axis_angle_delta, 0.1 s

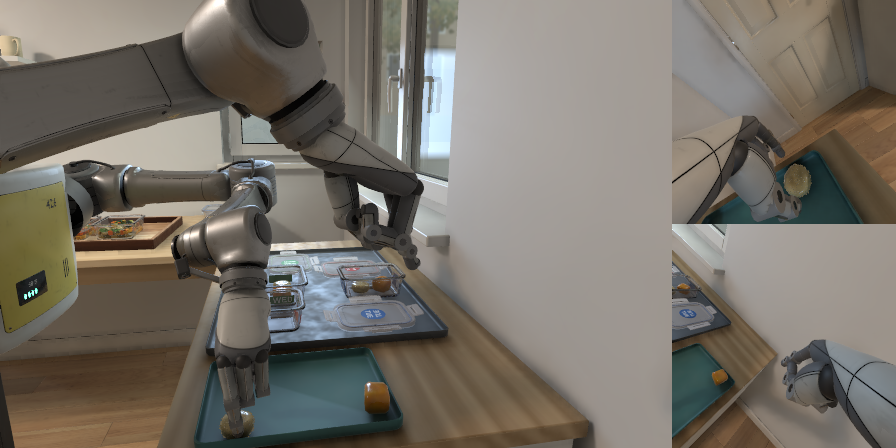R 644 -357 267, 0 1 -100, 95 30 0, 0, tips 27 85 103, 31 114 134, 5 43 70, -11 40 63. L 492 -252 48, 0 0 -100, -13 99 0, 39, tips 12 -13 134, 16 -89 136, 7 -47 80, -11 -44 71. Base. Camera 578 -747 402, 9 97 -22, 100 -9 0

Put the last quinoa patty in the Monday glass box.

right position: 0.0 0.0 0.0; rotation: -1.00 0.07 0.06 0.1; thumb: 0.0 0.1 -0.1; index: 0.0 0.5 -0.3; middle: 0.0 0.0 -0.1; ring: 0.0 0.0 0.0
left position: 0.0 0.0 -1.7; rotation: -0.57 -0.81 -0.15 0.1; gripper: 3.9; thumb: 0.0 -0.1 0.0; index: 0.0 0.0 0.0; middle: -0.1 -0.1 -0.1; ring: 0.0 0.0 0.0
base: 0.0 0.0 0.0
